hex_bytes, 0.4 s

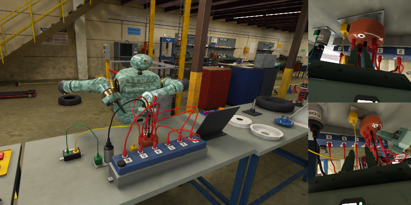R -162 393 993, 64 71 -31, 43 1 90, 28. L -22 495 1031, -1 71 -70, 100 1 0, 11. Base. Camera 627, 2 31 95, 100 -6 0

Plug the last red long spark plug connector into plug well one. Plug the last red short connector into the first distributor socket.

800800800800800800BDC8457F28518027E67FBFFC800800800
